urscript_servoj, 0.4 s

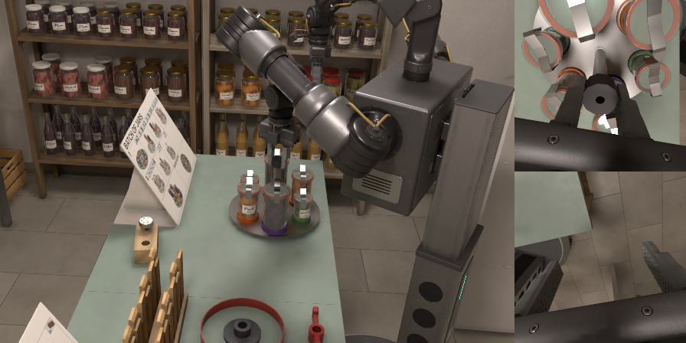R joints 132 45 -130 103 -77 26 -70, 501 -390 301, -1 0 -100, 51 -86 0, 92. L joints 119 -4 -120 116 -49 13 -61, 402 12 182, 0 -1 -100, -100 -3 0, 33. Torso joints 731. Base. Camera -313 1303 993, 45 -74 -50, -84 -54 4
servoj([2.3115, 0.7833, -2.2608, 1.8005, -1.3416, 0.4618, -1.2188]) # right
rq_move(41) # right
servoj([2.0808, -0.0651, -2.1010, 2.0230, -0.8547, 0.2320, -1.0719]) # left
rq_move(179) # left
set_torso([0.731])
set_base([0.000, 0.000, 0.0000])

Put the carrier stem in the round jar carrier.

servoj([2.3111, 0.7831, -2.2599, 1.8035, -1.3408, 0.4604, -1.2154]) # right
servoj([2.1264, -0.0973, -2.1645, 2.0384, -0.7725, 0.2305, -1.9956]) # left
rq_move(254) # left
set_torso([0.732])
set_base([0.000, 0.000, -0.0004])
